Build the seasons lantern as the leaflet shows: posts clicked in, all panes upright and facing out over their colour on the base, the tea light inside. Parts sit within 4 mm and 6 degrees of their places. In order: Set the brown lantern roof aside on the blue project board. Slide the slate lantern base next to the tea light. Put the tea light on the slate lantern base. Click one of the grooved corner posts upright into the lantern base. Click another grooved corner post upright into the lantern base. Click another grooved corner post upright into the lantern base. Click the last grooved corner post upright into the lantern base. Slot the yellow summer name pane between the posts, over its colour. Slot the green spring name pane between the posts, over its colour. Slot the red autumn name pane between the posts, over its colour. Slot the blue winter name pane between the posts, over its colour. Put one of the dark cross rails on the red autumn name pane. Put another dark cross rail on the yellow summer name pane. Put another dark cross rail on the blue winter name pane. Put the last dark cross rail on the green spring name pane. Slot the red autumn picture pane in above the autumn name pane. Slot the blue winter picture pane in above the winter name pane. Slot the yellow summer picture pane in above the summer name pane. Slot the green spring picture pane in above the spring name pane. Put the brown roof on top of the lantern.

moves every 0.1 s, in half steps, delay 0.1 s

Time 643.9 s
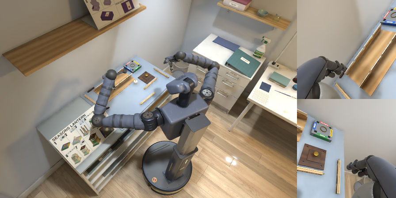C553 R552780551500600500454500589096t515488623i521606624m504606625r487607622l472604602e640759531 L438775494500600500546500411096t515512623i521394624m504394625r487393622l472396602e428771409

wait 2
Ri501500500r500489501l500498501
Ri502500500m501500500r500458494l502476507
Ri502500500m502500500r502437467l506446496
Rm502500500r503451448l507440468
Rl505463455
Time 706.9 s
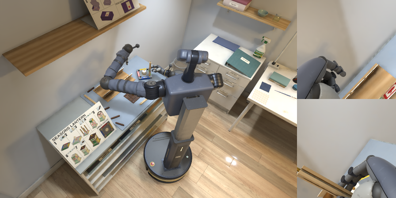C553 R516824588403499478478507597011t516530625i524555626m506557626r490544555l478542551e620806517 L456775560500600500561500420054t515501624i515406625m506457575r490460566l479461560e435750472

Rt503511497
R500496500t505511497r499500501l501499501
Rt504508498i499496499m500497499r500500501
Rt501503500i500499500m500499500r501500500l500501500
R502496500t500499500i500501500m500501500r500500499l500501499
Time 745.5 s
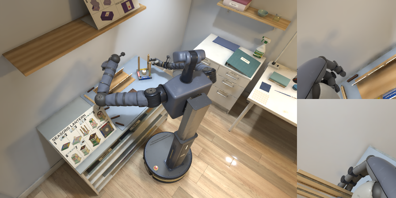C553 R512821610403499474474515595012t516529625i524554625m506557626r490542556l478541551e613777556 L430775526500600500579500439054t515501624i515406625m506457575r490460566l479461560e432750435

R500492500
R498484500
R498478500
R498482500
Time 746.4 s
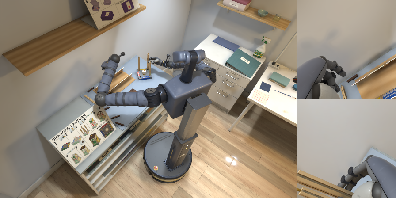C553 R512818611403499474474515595012t515529625i524554625m506557626r490542556l478541551e616775557 L430775527500600500579500439054t515501624i515406625m506457575r490460566l479461560e432750435

hold
hold
R500504500
R498510500
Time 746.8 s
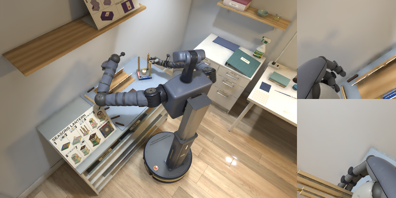C553 R512817610403499474474515595012t515529625i524554625m506557626r490542556l478541551e616775557 L430775527500600500579500439054t515501624i515406625m506457575r490460566l479461560e432750435

R496514497498500500500
R496514499
R498514500
R498514500
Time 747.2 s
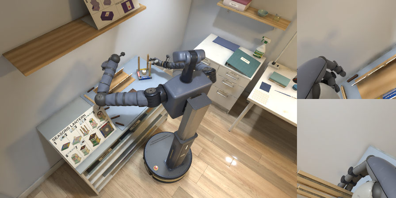C553 R511820610403499474474516595012t515529625i524554625m506557626r490542556l478541551e614776556 L430775527500600500579500439054t515501624i515406625m506457575r490460566l479461560e432750435

R500512500
R500508500
hold
R500502500t499510498m500495498
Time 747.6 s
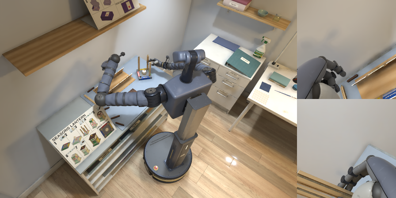C553 R511823610403499474474516595012t515529625i524554625m506557626r490542556l478541551e612778555 L430775527500600500579500439054t515501624i515406625m506457575r490460566l479461560e432750435

hold
hold
R500504498t500516496i498492497m500494497l500500501
R500510498t502529490i496487494m499488494r500500501
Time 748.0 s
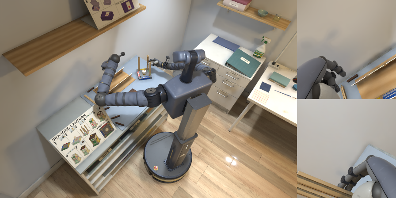C553 R511823610403499474474516595012t515528625i524554625m507557626r490542556l478541551e612778555 L430775527500600500579500439054t515501624i515406625m506457575r490460566l479461560e432750435

R500516500t505541480i495480489m498482489
R500520500t506542479i496479489m498481489
R500522498t506542479i496477488m498480489r500501499
R502526498499500496500l501500499
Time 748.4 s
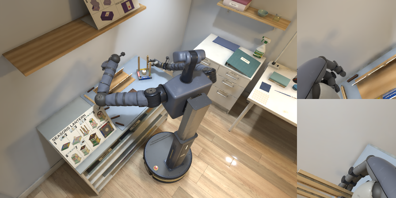C553 R511824610403498474474515595010t515531624i523554625m506557625r490542557l478541552e610779554 L430774526500600500579500439054t515501624i515406625m506457575r490460566l479461560e432750435

Rt505541479
R502526498t505543478i495479490m499479488
hold
hold
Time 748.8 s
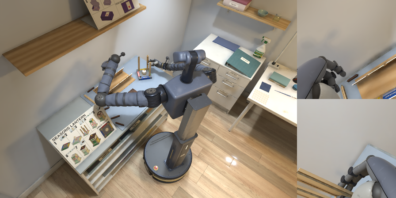C553 R510825611403498474474515595010t517531624i525554626m506557625r490543556l479541551e609780554 L430774526500600500579500439054t515501624i515406625m506457575r490460566l479461560e432750435

R503514496t503540480i494480490m498480489
R503504496t502533486i494484493m499484492l500501500
R502496498t501525491i496487495m498487494r499500499
R502488500t501519493i499490496m497490495
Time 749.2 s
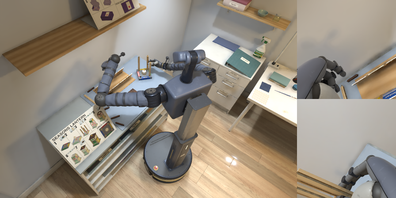C553 R511825610403499474474516595010t516531624i522555626m509557626r490543556l478542551e610779554 L430775526500600500579500439054t515501624i515406625m506457575r490460566l479461560e432750435

R500488500t501516495i500491497m498491496
Rt501514496i499493497m500492496
Rt501513497i499494498m499493497
Rt501512497i499495498m499494497
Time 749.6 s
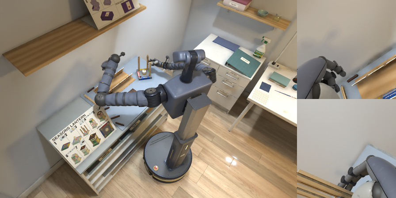C553 R511823610403500474474516595011t516529625i524554626m507557626r489543555l478542551e612778555 L430775527500600500579500439054t515501624i515406625m506457575r490460566l479461560e432750436

Rt501516496i499494498m499493497r500500501l500499501
Rt503528489i497488495m499487493r500499502l501499502
Rt505541480i495481491m499480489
Rt506543478i495479490m498478488l501500500
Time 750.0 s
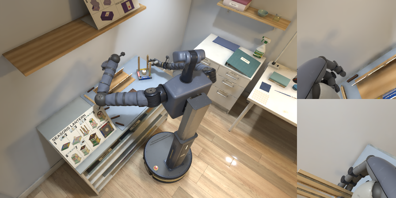C553 R511823610403500474474517595010t516530624i524555626m506557626r490542557l478541552e612778555 L430775527500600500579500439054t515501624i515406625m506457575r490460566l479461560e432750435

Rm499478487r500501499l500500499
hold
hold
R500506498
R500514498
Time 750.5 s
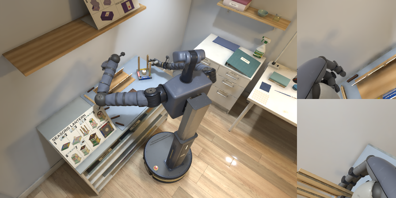C553 R511823610403500474474516595009t515531624i523555626m507557626r490543557l478541551e612778555 L430775527500600500579500439054t515501624i515406625m506457575r490460566l479461560e432750435

R500522500
R500524500
R502530498
R502532498
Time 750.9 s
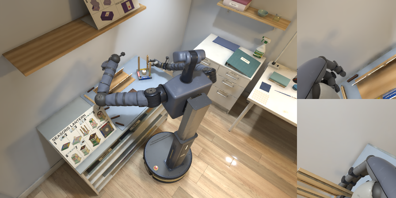C553 R510825610403499474474516595010t517531624i523555626m507557626r490543557l478541551e609779554 L430774526500600500579500439054t515501624i515406625m506457575r490460566l479461560e432750435

R502532498t503542478i495477489m497478488r500500499
hold
hold
hold
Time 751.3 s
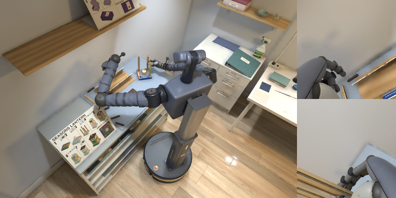C553 R511826610403498474474515595009t518531624i525554626m508557625r490543556l478541551e608781553 L430774526500600500579500439054t515501624i515406625m506457575r490460566l479461560e432750435

R502516498t502540480i494481490m497481489
R502506498t501533486i495485493m497485492l500501499
R500498500t500525491i497488495m498488494r500501499
R500490498t501520494i498491497m500490496e514484511
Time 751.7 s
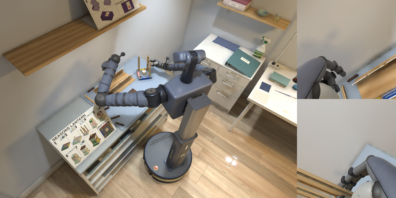C553 R511825610403499474474516595010t516531624i524554626m506557626r490543556l478542551e610780554 L430774526500600500579500439054t515501624i515406625m506457575r490460566l479461560e432750435

Rt501517495i497493497m500492496
R498490498t502515496i497494498m499493497
Rt502513497i498495498
Rt503512497i499495498m500494497
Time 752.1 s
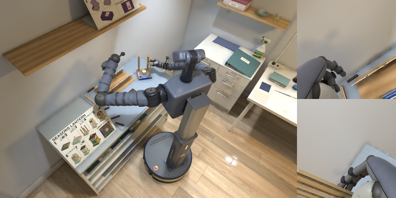C553 R511825610403500474475517595011t515530625i524554626m506557626r490544555l478542550e612778555 L430775527500600500579500439054t515501624i515406625m506457575r490460566l479461560e432750435

Rt502509498i500496499m500495498
R500496500t501503499i500499499m500498499
Rt501499500i500501500m500501500
R502498498t501498500i499502500m500502500
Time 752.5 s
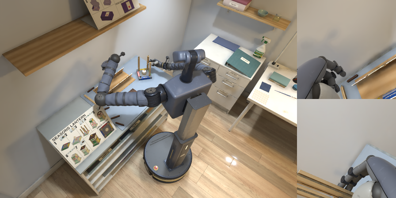C553 R511824610403500474474516595013t513528625i524555626m506558626r490544555l478542550e611778555 L430775527500600500579500439054t515501624i515406625m506457575r490460566l479461560e432750435

R504500499t501497500i500503500m500503500
R512502502t501496500i500504500m500504500
R519502505t501491500i500515500m500512500r500498504l500500503
R537498510i500516500m500513500r500496505l500499504
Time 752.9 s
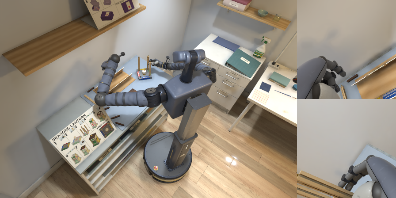C553 R512824611403500474474517595021t514524625i524559626m506562626r490544555l478542550e612778555 L430775527500600500579500439054t515501624i515406625m506457575r490460566l479461560e432750435

R553492513t500497499m500509499r500498504l501497506
R558484518505504495500r500500503l501499503
R551478523508508489500t500501500i500501500r500501504l501498503
R530472527514512478500r500501504l501499503
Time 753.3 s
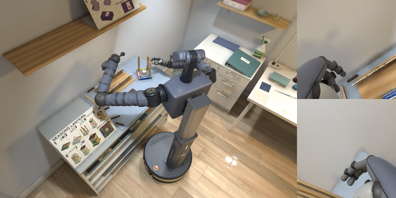C553 R523822614403503476477515596038t515520624i524574626m506573625r490541561l478540556e620775556 L430775527500600500579500439054t515501624i515406625m506457575r490460566l479461560e432750435

R511468528520514465500
R502462525525512452500r500500502l500500502
R505456519526508446500l500500501
R520446512524500441500r500499501
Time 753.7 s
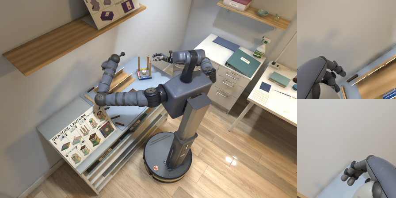C553 R525815620406533487488505599038t515520625i524574626m506573625r490541565l479539559e631770557 L430775527500600500579500439054t515501624i515406625m506457575r490460566l479461560e432750435

R539438507525496439500r500499501
R557428502524490441500
R570432492520484443500
R582430484518480444500e555410499
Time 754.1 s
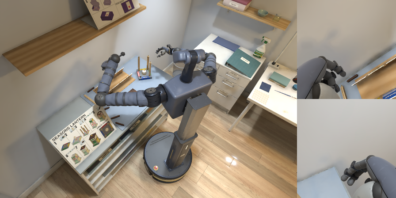C553 R535803621429571494483492598038t515520625i524574626m506573625r490540566l478539559e640760559 L430775527500600500579500439054t515501624i515406625m506457575r490460566l479461560e432750435

R589432477515480446500
R596436472515478450500
R599440470512478453500
R599444466510478457500
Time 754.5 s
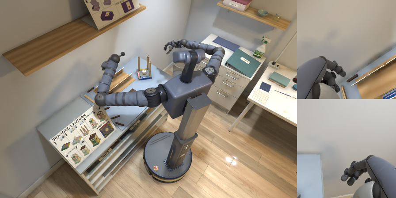C553 R556790617462592496466490593038t515520625i524573626m506573625r490540566l479539559e652743557 L430775527500600500579500439054t515501624i515406625m506457575r490460566l479461560e432750435

R598446464507480459500
R591452465506482463500
R581460467505484468500
R561472476502488478500
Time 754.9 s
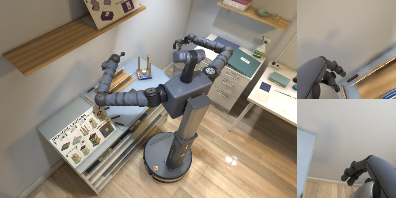C553 R577779609490599499451496587038t515520625i524573626m506573625r490540566l478539559e663736550 L430775527500600500579500439054t515501624i515406625m506457575r490460566l479461560e432750435

R539484486500492486500
R517494495499496492500
R504498499
hold
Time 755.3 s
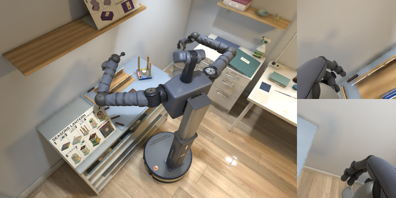C553 R585776607499600500446499584038t515520625i524573626m506573625r490540566l479539559e668734546 L430775527500600500579500439054t515501624i515406625m506457575r490460566l479461560e432750435

hold
hold
Lt500501501i501498501m499500504
Lt500504500i504494500m499495522
Lt500508500i506491500m499472544
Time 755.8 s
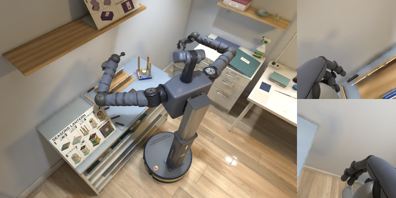C553 R585776607499600500446500584038t515520625i524573626m506573625r490540566l478539559e668734546 L430775527500600500579500439056t515502624i515405626m506457578r490460566l479461560e432750435

Lt500510499i507491499m499448543
Li505494499m501449525
Lm502464505
hold
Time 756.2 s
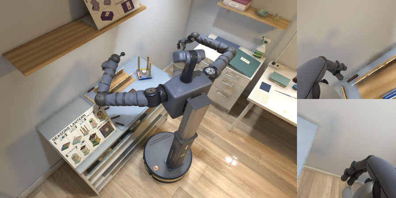C553 R585776607499600500446500584038t515520625i524573626m506573625r490540566l479539559e668734546 L430775527500600500579500439096t515511623i523394624m505405626r490460566l479461560e432750435

Lm501493499
hold
B500500499
B500500494
B500500486
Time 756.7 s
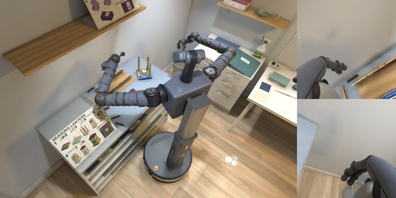C553 R585776607499600500447500585038t515520625i524573626m506573625r490540566l479539559e668734546 L430775527500600500579500439096t515512623i523394624m507394625r490460566l479461560e432750436

B500500477
R504500501 L504498503 B500500468
B500500460
B500500452
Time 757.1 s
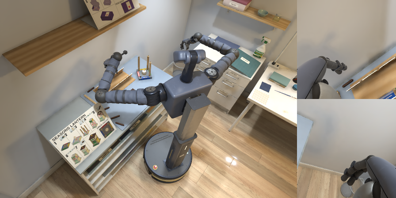C553 R595776605500600500452500588038t515520625i524573626m506573625r490540566l479539559e674734540 L435775535500600500575500434096t515512623i523394624m507394625r490460566l479461560e432750444

R502500498 L502500500 B500500445
R502500498 B500500439
L502500500 B500500434
B500500429
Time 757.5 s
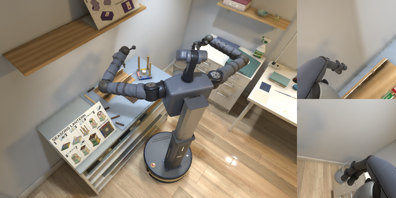C553 R617776601499600500464500593038t515520625i524573626m506573625r490540566l479539559e689734522 L449775553500600500565500424096t515512623i523394624m507394625r490460566l479461560e434750466

R502500500 B500500424
B500500420
L502498500 B500500418
B500500417
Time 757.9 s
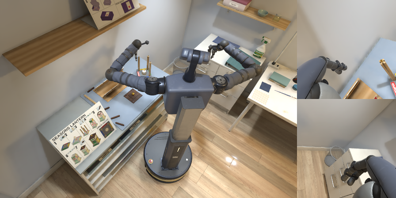C553 R650776587499600500485500599038t515520625i524573626m506573625r490540566l479539559e703734494 L476775577500600500548500412096t515512623i523394624m507394625r490460566l479461560e443750496

B500500416
R499500498 L500500500 B500500416
B500500418
B500500420
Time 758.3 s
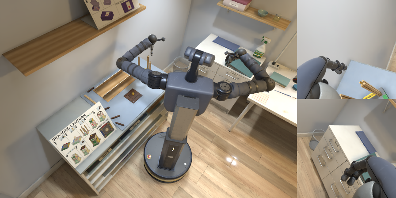C553 R684776564499600500510500600038t515520625i524573626m506573625r490540566l478539559e712734460 L512775596500600500525500403096t515512623i523394624m507394625r490460566l479461560e461750527

B500500423
B500500427
B500500433
L497500500 B500500439
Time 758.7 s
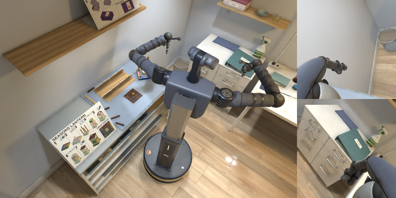C553 R711776530499600500535500594038t515520625i524573626m506573625r490540566l479539559e712734427 L554775606500600500499500400096t515512623i523394624m507394625r490460566l479461560e483750550

B500500445
B500500452
R499498502 L497500500 B500500459
B500500467
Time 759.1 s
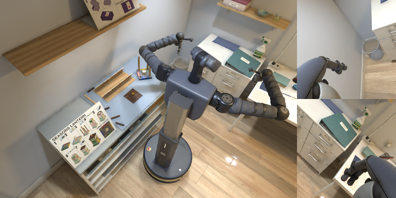C553 R724776506499600500550500586038t515520625i524573626m506573625r490540566l478539559e708734404 L582775607500600500482500402096t515512623i523394624m507394625r490460566l479461560e502750563

R498500503 L497500500 B500500476
B500500485
R498500503 L496500499
B507500499
